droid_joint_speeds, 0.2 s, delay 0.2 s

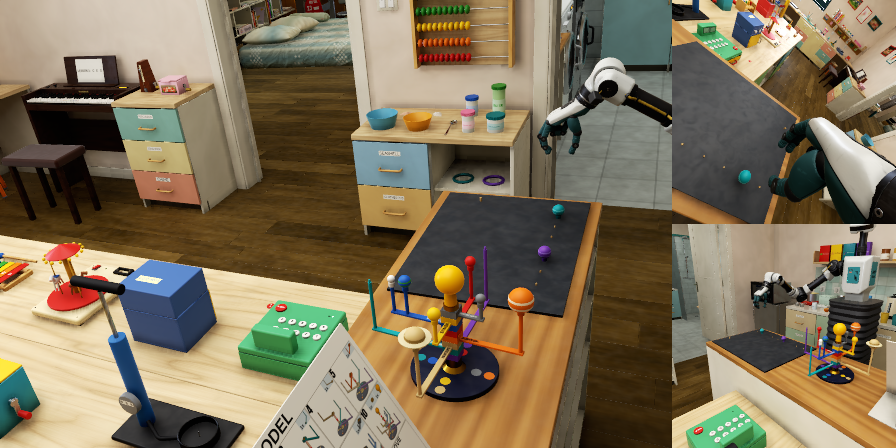R joints 25 43 98 42 -83 6, 523 -448 218, 0 0 -100, 100 -1 0, 44, tips 15 19 124, 23 77 125, 6 77 125, -10 40 65, -21 39 59. Torso joints 443. Base. Camera 315 1189 894, 43 -77 -46, -90 -43 -13

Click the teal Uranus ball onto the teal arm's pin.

[-0.18, -0.23, -0.33, -0.17, 0.44, -0.21, 0.48, 0.000, 0.000, 0.000, 0.000, 0.000, 0.000, 0.000, 0.000, 0.000, 0.000, 0.000, 0.000, 0.000, 0.000, 0.000, 0.000, 0.000, 0.000, 0.00]
